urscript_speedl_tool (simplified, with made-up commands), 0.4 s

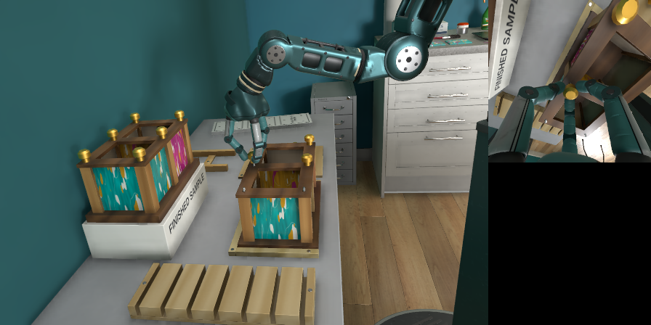R -21 360 857, 0 100 0, 98 0 -19, 20, tips 0 -17 152, 17 10 152, -16 9 152. Base. Camera 525, -4 40 91, 99 11 0

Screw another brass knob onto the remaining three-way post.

speedl(in_tool([0.000, 0.000, 0.017, 0.00, 0.00, 0.00]), a=5)
rq_move(247)
set_thumb([0.000, 0.000, 0.000])
set_index([0.000, 0.000, 0.000])
set_middle([0.000, 0.000, 0.000])
set_base([0.000, 0.000, 0.000])
